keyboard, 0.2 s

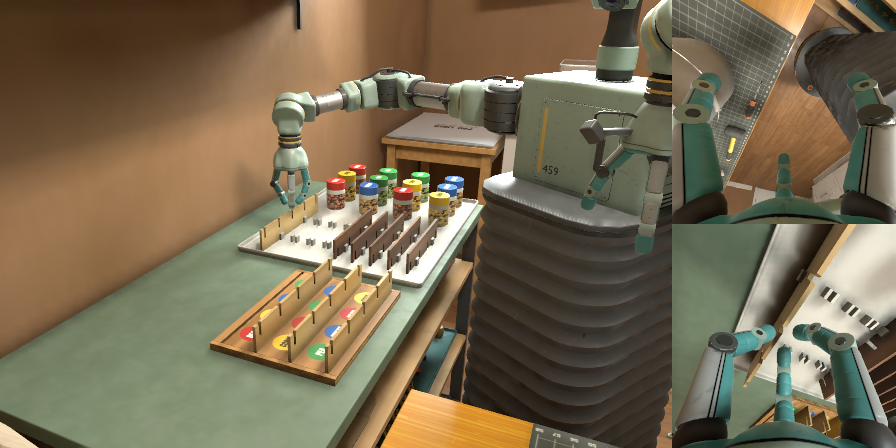R -119 504 1424, 0 100 0, 91 0 -42, 24, tips 0 -20 146, 18 10 147, -17 10 146. L 398 266 678, 0 100 0, -53 0 85, 142, tips 0 82 147, 71 -41 147, -71 -41 147. Base. Camera 594, 0 37 93, 100 0 0

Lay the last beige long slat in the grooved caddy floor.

R> f3
